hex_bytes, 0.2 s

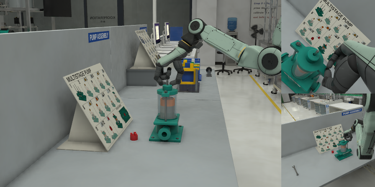R 110 263 1439, 0 100 0, -100 0 0, 0, tips 22 42 129, 24 68 131, 8 53 85, -13 50 75. Base. Camera 448, 0 20 98, 100 1 0

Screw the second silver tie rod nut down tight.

800800800800800800F517FB77F8157F4887814800800800800800800800800800
